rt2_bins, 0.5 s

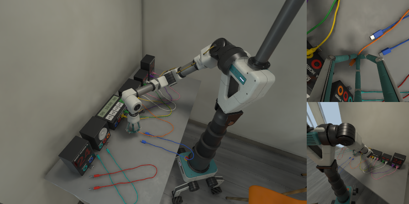R 535 -156 31, 5 -1 -100, 5 100 -1, 0, tips 0 -10 199, 2 2 200, -4 3 196. Base. Camera 576 498 1029, -18 -66 -73, -98 22 4

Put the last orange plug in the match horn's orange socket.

0 189 169 154 127 126 70 210 128 128 128 128 128 128 128 128 128 128 128 128
